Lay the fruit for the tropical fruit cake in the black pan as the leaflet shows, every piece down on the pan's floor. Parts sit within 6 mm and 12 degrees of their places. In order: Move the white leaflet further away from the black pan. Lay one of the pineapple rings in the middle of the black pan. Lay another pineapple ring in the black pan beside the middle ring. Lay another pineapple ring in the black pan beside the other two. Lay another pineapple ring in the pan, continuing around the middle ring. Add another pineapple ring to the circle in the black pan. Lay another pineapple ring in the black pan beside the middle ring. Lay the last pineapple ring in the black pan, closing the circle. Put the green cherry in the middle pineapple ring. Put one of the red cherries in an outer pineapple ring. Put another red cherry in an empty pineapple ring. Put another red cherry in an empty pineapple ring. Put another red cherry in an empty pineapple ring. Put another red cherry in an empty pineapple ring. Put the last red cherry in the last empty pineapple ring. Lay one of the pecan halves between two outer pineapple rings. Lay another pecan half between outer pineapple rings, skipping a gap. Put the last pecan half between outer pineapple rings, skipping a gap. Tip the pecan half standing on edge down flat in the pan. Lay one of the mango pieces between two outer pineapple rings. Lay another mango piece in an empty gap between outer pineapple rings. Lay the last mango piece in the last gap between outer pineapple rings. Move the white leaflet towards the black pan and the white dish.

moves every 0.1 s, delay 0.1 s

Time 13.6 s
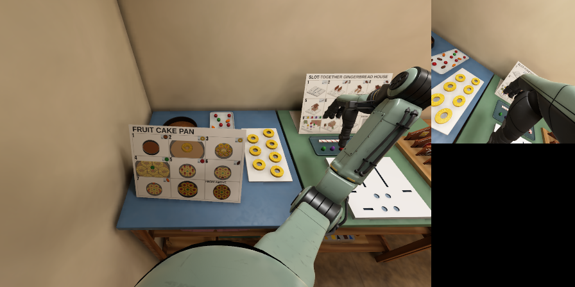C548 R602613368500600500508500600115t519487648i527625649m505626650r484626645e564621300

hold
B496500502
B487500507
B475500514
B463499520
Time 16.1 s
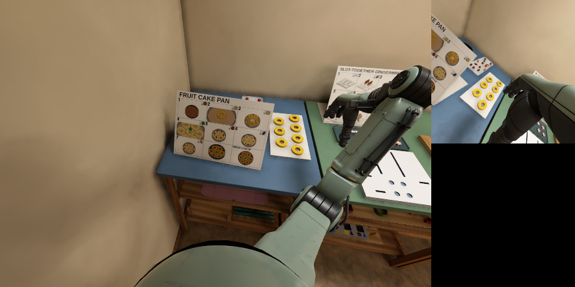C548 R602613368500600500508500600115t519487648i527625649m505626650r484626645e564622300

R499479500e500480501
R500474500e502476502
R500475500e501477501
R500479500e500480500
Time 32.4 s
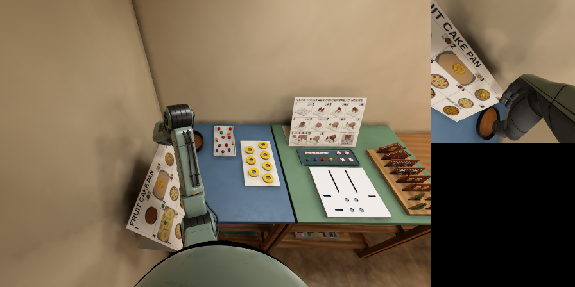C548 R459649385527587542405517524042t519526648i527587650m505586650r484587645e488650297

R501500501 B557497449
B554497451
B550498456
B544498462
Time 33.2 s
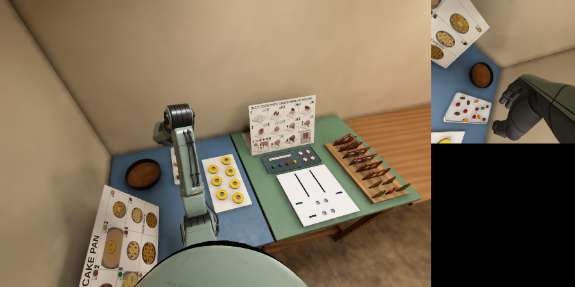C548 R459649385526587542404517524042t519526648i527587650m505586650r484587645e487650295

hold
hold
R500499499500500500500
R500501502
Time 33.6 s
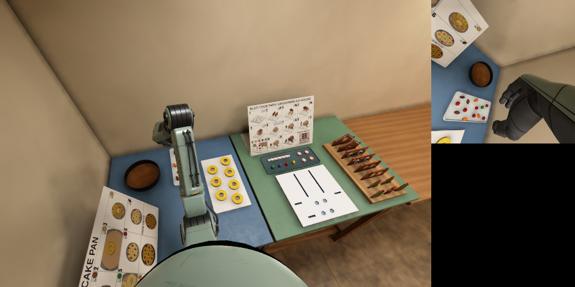C548 R459649386526587542404517524042t519526648i527587650m505586650r484587645e488650298

hold
hold
hold
hold
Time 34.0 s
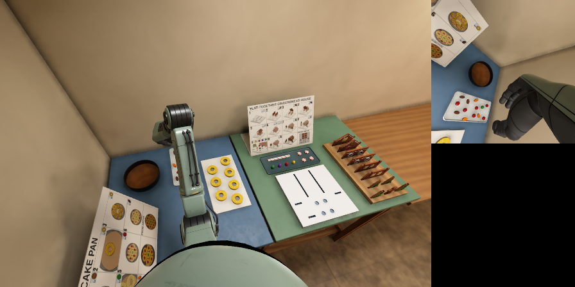C548 R459649385526587542404517524042t519526648i527587650m505586650r484587645e488650297

hold
B500500500
Rt500495501i499506501m500494497r500498499
Rt500483502i497519502m501479483r500483492
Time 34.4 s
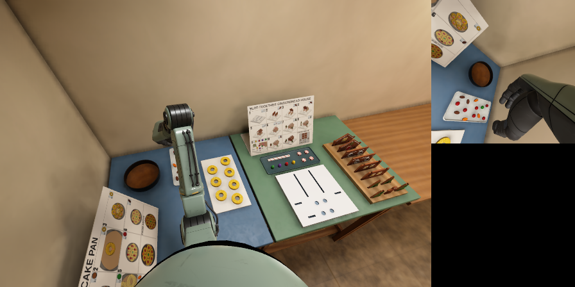C548 R459649385526587542404517524042t519525649i527587650m505586650r484587645e488650297

Rt500472501i495527501m502467459r501468472
Rt500472499i494525498m502475451r502467450
Rt501479497i496519496m501492466r501481449
Rt500488497m501498485r501496471
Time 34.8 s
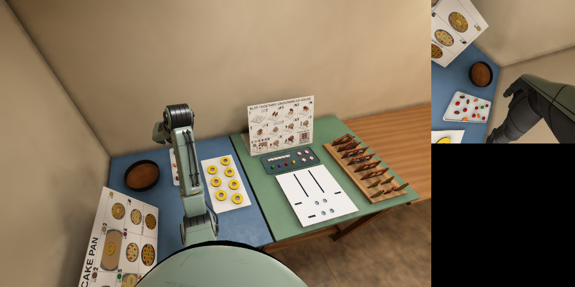C548 R459649385526587542404517524071t519495650i521617651m507552601r485550603e488650298

Rm500499493r501498490
Rm500499495r501500494
R501500500t500507501i499498500
R505501499499502501500t500511501i499495501
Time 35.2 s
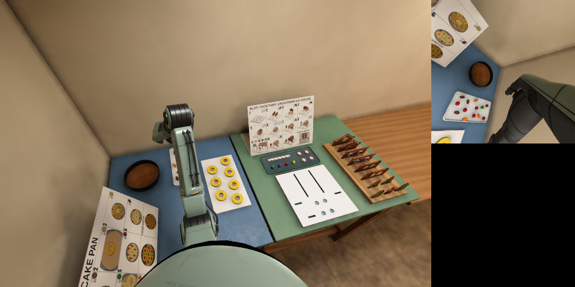C548 R459649385526587542404517524082t519487647i520625648m508552590r487548581e488650298

R510503499498504501500t501512501i500492501
R514505499498506502500t500511500i500491501
R518506499497507502500t500510500i500490500
R521506498496508502500t500511500i500490500
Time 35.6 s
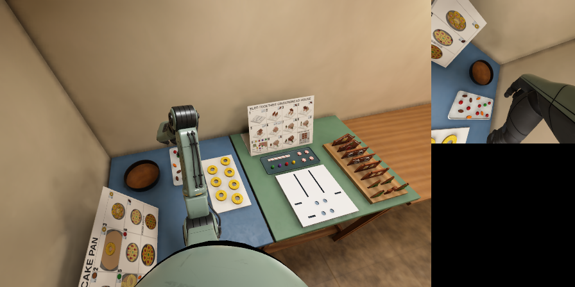C548 R464651385527589538406516530061t520503649i519614650m508552590r487549580e490651297

R523507498496509503500t500511500i500490500
R524508498496510504500t500511500i500490500
R525508497496510503500t500511500i500490500
R525508497497510503500t500510500i500490500
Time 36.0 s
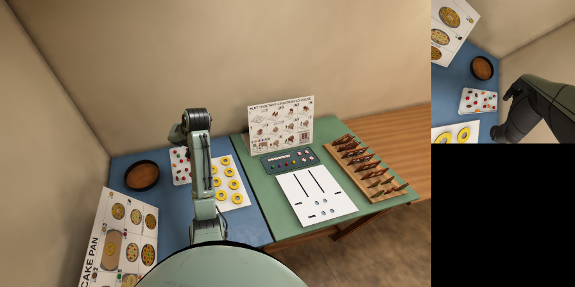C548 R474654383527592528410513542041t520516649i519601650m508552590r487549580e494652295

R525508498497510504500t500509500i500489500
R525508498496510504500t500508500i500489500
R525508497496510504500t500508500i501489500
R526508497497509504500t500508500i501489500
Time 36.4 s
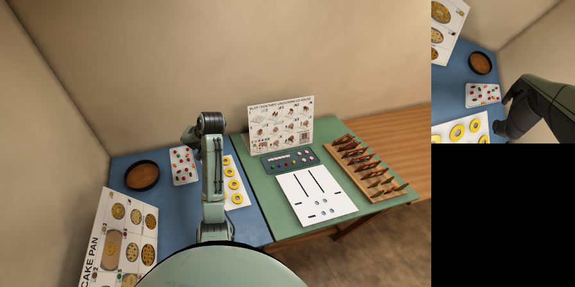C548 R484658382525595520416511554025t519526649i520589650m508552590r487549580e499654293

R526508498497509504500t500502499i500496499m500500499
R526509498497510504500t501511497i501489497m500500497r500500497
R526509497498510504500t500500501i500499500m500501500r500499500
R526508497498510504500t500500501i500500501r500500501
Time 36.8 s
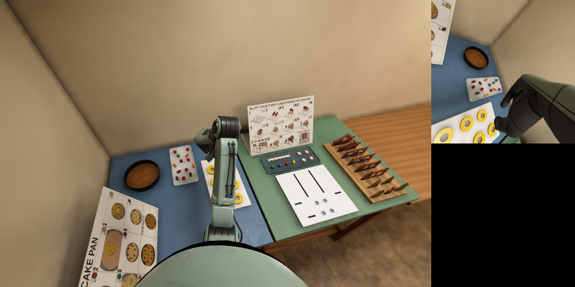C548 R497662380520597511426508566008t520537647i521576648m508552588r487549578e504655290

R526508497498510504500t500498501m500500502
R526508497498510505500t501511497i501490498m500500498r500501498
R526509497498510505500t499500500i499500500m500500501r499500500
R526509497498509505500t500502500i500499500m500500501
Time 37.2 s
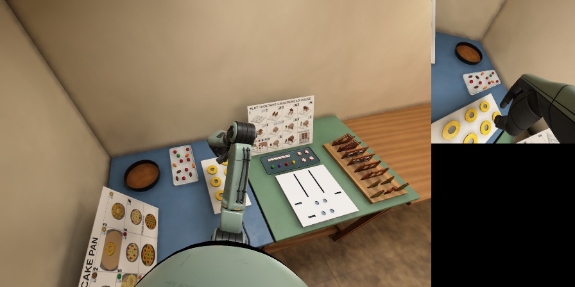C548 R508666379514599506436505577004t520540647i521574649m508552588r487549578e509657287

R527509497498509505500t499494501i499505501r500499501
R527508497498510505500
R526508497499510504500t500497501
R524508497499508504500
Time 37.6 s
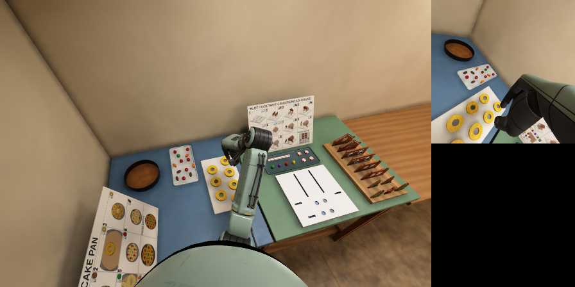C548 R519670377506600501448502585011t519535648i521578650m508552590r487548579e514658284

R521507497499507504500
R517505498500506503500
R513505498500505502500
R507503499
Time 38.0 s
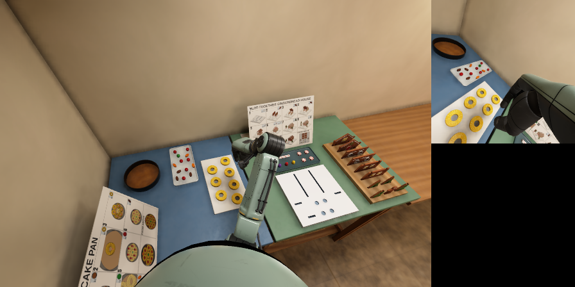C548 R527672376501600500456500590012t519534649i521578650m508552590r487548579e517658282

R501500500500501500500
hold
hold
hold
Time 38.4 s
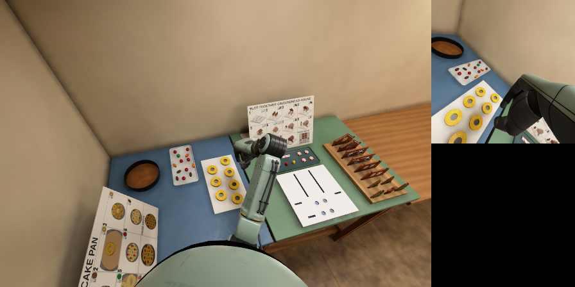C548 R529673376500600500459500591011t519534649i521578650m508552590r487548579e517658281

hold
R500502500
R500507500e500506500
R500513500e501513501
R500518500e501519501
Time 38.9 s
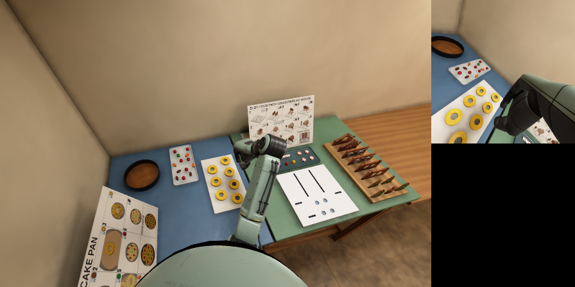C548 R529674376500600500459500591011t519534649i521578650m508552590r487548579e517658281

R500522500e500521500
R500525500e499522498
R500524500e500521498
R500521500e500520499
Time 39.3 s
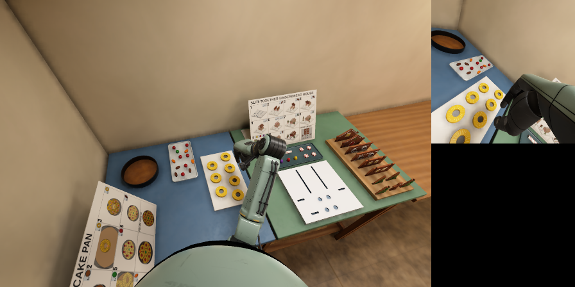C548 R529675376500600500459500591011t519534649i521578650m508552590r487548579e517657281

R500518500e500519501
R500519500e500519501
R500519500e500520500
R500520500e500520500
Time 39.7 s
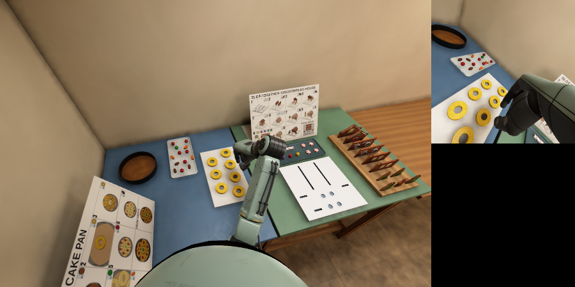C548 R529675376500600500459500591011t519534649i521578650m508552590r487548579e517658281

R500519500e500520501
R500520500e500520501
R500520500e500520500
R500520500e500520500
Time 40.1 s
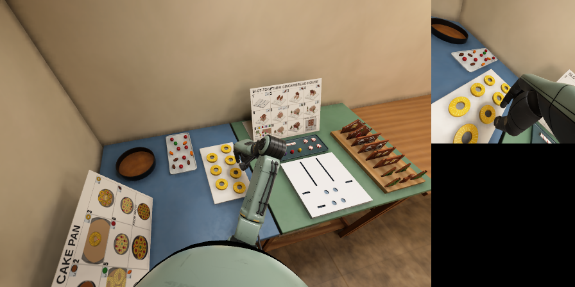C548 R529675376500600500459500591011t519534649i521578650m508552590r487548579e517658281

R500519500e500520501
R500517500e501520502
R500513500e501518503
R500507500e501510502
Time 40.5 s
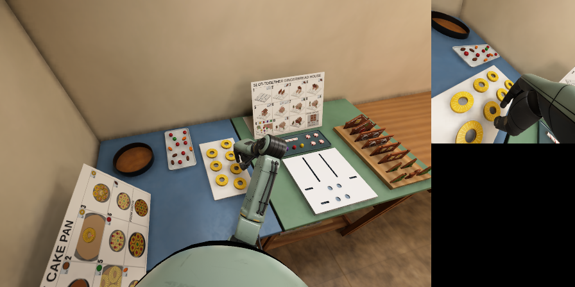C548 R529674376500600500459500591011t519534649i521578650m508552590r487548579e517657281

hold
hold
hold
hold
hold
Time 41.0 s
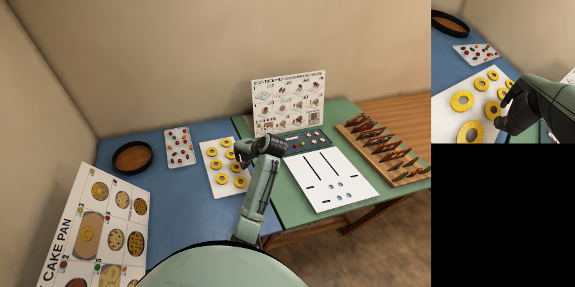C548 R529673376500600500459500591011t519534649i521578650m508552590r487548579e517658282

R499507499
R498514499
R497516499
R498516499
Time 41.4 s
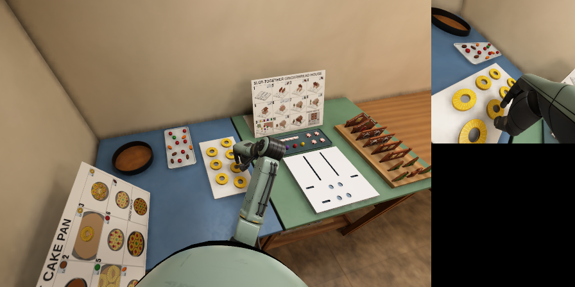C548 R528677375500600500459500591011t519534649i521578650m508552590r487548579e517659280

R499516499
R500515500
R500512500
R500508500
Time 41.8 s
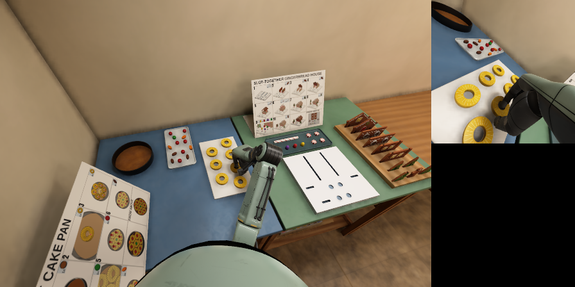C548 R528684375500600500459500591011t519534649i521578650m508552590r487548579e515660277

R500504500
hold
hold
Rt500505500i500498501
Rt500506500i500497501
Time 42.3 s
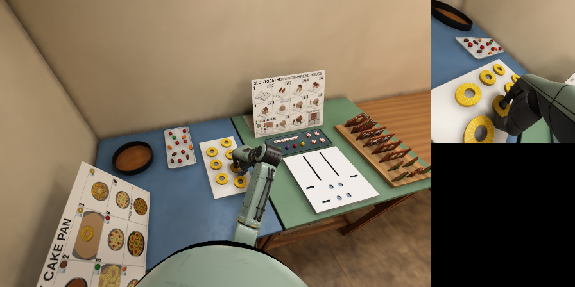C548 R528684375500600500459500591011t519534649i521578650m508552590r487548579e515661277

Ri500496500
Rt500506500i501494500
R500504499t500505500i501493500
Rt500505500
